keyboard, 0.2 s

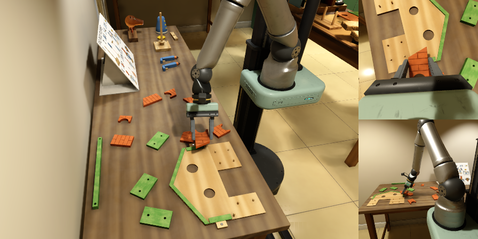R 81 629 672, 2 85 -53, -100 0 -3, 52. Base. Camera 690, 0 63 77, 100 0 0

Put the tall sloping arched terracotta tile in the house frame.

> a6 s35 e13 x10
